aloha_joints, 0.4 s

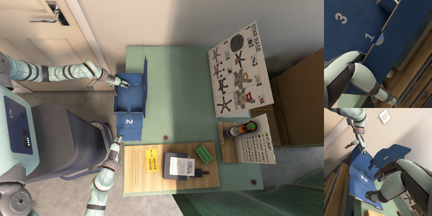R joints 22 69 -52 130 -7 -13 65, 377 -123 56, 34 46 -82, 50 65 57, 36, tips 13 15 105, 18 63 105, 4 63 105. L joints 11 20 -12 121 44 -89 22, 451 180 7, 14 6 -99, -88 46 -10, 81, tips 13 10 103, 18 -88 105, 3 -92 104. Torso joints 226. Base. Camera 493 -245 930, 15 24 -96, 94 -33 7
[0.198, 0.350, -0.213, 2.116, 0.767, -1.554, 0.392, 1.00, 0.013, 0.010, 0.103, 0.018, -0.088, 0.105, 0.003, -0.092, 0.104, 0.377, 1.205, -0.899, 2.274, -0.120, -0.229, 1.139, 0.44, 0.013, 0.015, 0.105, 0.018, 0.063, 0.105, 0.004, 0.063, 0.105, 0.226, 0.000, 0.000, 0.000]

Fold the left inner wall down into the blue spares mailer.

[0.204, 0.348, -0.217, 2.096, 0.776, -1.583, 0.401, 0.89, 0.013, 0.010, 0.103, 0.021, -0.084, 0.106, 0.002, -0.072, 0.107, 0.359, 1.201, -0.888, 2.262, -0.137, -0.206, 1.131, 0.45, 0.014, 0.014, 0.105, 0.018, 0.063, 0.105, 0.004, 0.063, 0.105, 0.225, 0.000, 0.000, 0.000]
